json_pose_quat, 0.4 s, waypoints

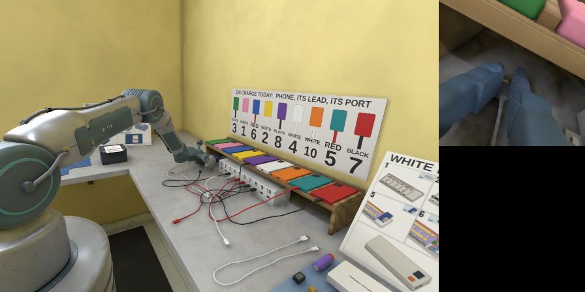R 539 734 23, 83 45 -31, 51 -85 13, 10. Base. Camera 303 -360 426, 21 94 -28, 98 -20 4
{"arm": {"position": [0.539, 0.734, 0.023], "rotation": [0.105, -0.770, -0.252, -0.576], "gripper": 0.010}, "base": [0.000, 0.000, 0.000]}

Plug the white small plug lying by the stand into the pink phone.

{"arm": {"position": [0.437, 0.696, 0.063], "rotation": [0.083, -0.778, -0.212, -0.586]}}
